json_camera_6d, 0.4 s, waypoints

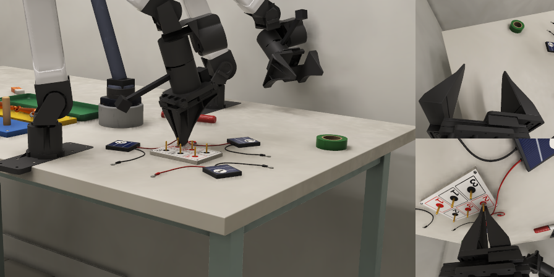R -51 2 1336, 25 87 42, -61 -19 77, 3. L 239 -158 1667, 39 72 -57, -90 16 -41, 75. Camera 333, 2 -97 -23
{"right": {"position": [-0.051, 0.002, 1.336], "rotation": [-0.753, 0.445, -0.485, -0.609, -0.194, 0.769], "gripper": 0.003}, "left": {"position": [0.239, -0.158, 1.667], "rotation": [0.206, -0.675, -0.709, -0.895, 0.162, -0.415], "gripper": 0.075}}

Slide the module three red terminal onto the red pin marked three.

{"right": {"position": [-0.051, -0.008, 1.334], "rotation": [-0.707, 0.454, -0.542, -0.670, -0.185, 0.719], "gripper": 0.000}, "left": {"position": [0.238, -0.158, 1.667], "rotation": [0.206, -0.675, -0.709, -0.895, 0.162, -0.415], "gripper": 0.075}}
